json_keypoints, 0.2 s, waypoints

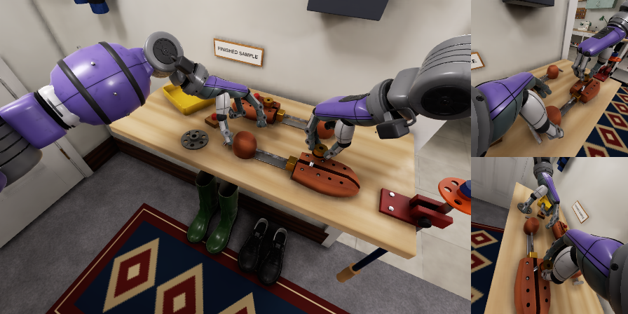R 511 -102 82, 0 0 -100, 72 69 0, 17, tips 15 29 124, 24 61 126, 7 61 125, -10 43 55. L 548 59 70, -38 -43 -82, -75 67 0, 78, tips 15 0 124, 24 -93 125, 6 -93 125, -10 -40 66. Base. Camera 179 14 404, 65 12 -75, 18 -98 0
{"right": {"points": [510.4, -101.5, 201.5, 497.5, -114.4, 81.5, 524.1, -88.8, 81.6], "thumb": [15.0, 29.1, 124.3], "index": [23.9, 61.4, 125.5], "middle": [6.9, 60.6, 125.4], "ring": [-9.9, 42.9, 55.4]}, "left": {"points": [593.9, 110.3, 168.1, 511.6, 91.4, 69.7, 584.8, 26.2, 69.9], "thumb": [15.3, -0.2, 124.3], "index": [24.0, -93.1, 125.3], "middle": [6.4, -93.2, 125.3], "ring": [-9.8, -40.5, 65.6]}, "base": [0.0, 0.0, 0.000]}

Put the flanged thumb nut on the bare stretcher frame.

{"right": {"points": [501.7, -93.0, 193.5, 494.7, -101.1, 73.5, 509.5, -84.9, 73.5], "thumb": [17.0, 50.6, 117.3], "index": [21.8, 49.7, 121.5], "middle": [6.1, 50.1, 121.0], "ring": [-9.9, 42.9, 55.3]}, "left": {"points": [594.4, 109.9, 167.9, 512.0, 91.1, 69.5, 585.4, 25.7, 69.7], "thumb": [15.4, -0.3, 124.4], "index": [24.0, -93.3, 125.3], "middle": [6.4, -93.4, 125.3], "ring": [-9.6, -40.3, 65.3]}, "base": [0.0, 0.2, 0.000]}
